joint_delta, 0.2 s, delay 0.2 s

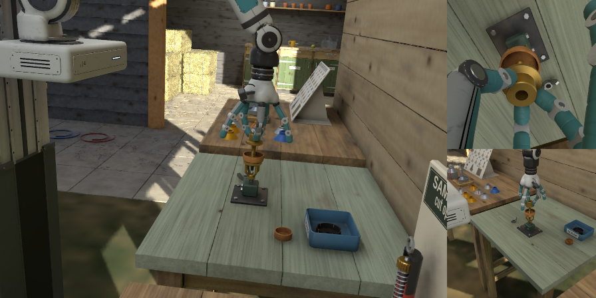R joints -16 42 103 -1 37 -88, 563 147 186, -3 -2 -100, -26 97 -1, 27, tips 0 -21 146, 90 -29 145, 13 17 146, -12 17 146, -89 -29 145. Torso joints 860. Base. Camera 669 -966 483, -16 94 -30, 98 19 6

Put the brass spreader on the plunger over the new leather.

R501542488499469500485t500508496i500500500m497493497r504494497l500500500 B500500500
